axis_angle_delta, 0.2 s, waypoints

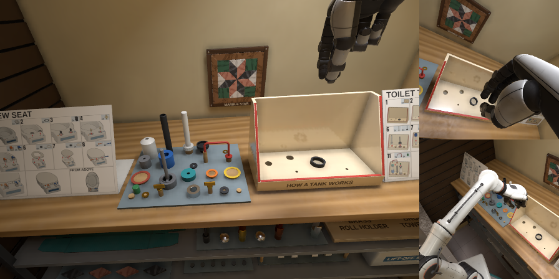R 455 207 394, 0 1 -100, 100 1 0, 7, tips 22 55 174, 33 82 176, 9 83 176, -14 58 92, -30 56 83. Base. Camera -47 319 531, 80 27 -54, 28 -96 -5

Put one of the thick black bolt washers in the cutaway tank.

position: 0.0 0.1 -0.1; rotation: -0.98 0.19 -0.05 0.4; gripper: 2.1; thumb: -0.1 -0.9 0.2; index: 0.1 0.5 0.2; middle: 0.0 0.5 0.3; ring: 0.0 0.0 0.2; little: 0.1 -0.1 0.2
base: 1.3 3.4 5.0
